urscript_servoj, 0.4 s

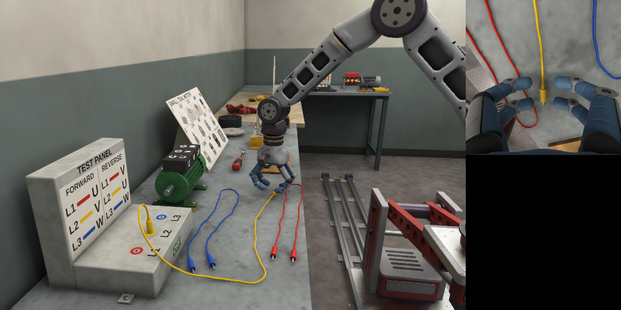R joints 111 36 100 0 45 -2, 104 -533 28, 0 0 -100, -32 -95 0, 30, tips 19 -23 131, 18 23 131, -18 23 131, -18 -23 131. Torso joints 318. Base. Camera 1052 -494 458, -93 -16 -32, -16 99 -1
servoj([1.9375, 0.6234, 1.7400, -0.0040, 0.7815, -0.0366])
rq_move(195)
set_thumb([0.019, -0.023, 0.131])
set_index([0.018, 0.023, 0.131])
set_middle([-0.018, 0.023, 0.131])
set_ring([-0.018, -0.023, 0.131])
set_torso([0.318])
set_base([0.000, 0.000, 0.0000])

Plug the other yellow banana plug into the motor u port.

servoj([1.9356, 0.6563, 1.7528, -0.0042, 0.7358, -0.0257])
rq_move(221)
set_thumb([0.019, -0.016, 0.131])
set_index([0.018, 0.016, 0.131])
set_middle([-0.018, 0.017, 0.131])
set_ring([-0.018, -0.017, 0.131])
